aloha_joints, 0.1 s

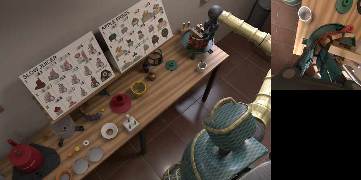R joints 101 69 89 91 -86 -99 -77, 743 -544 959, 1 0 -100, 99 16 1, 20. Torso joints 524. Base. Camera -47 446 2323, 45 -22 -87, -52 -85 -5
[1.754, 1.198, 1.560, 1.590, -1.506, -1.722, -1.336, 0.18, 0.524, 0.000, 0.000, 0.000]

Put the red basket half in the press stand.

[1.754, 1.199, 1.560, 1.589, -1.504, -1.720, -1.337, 0.25, 0.524, 0.000, 0.000, 0.000]
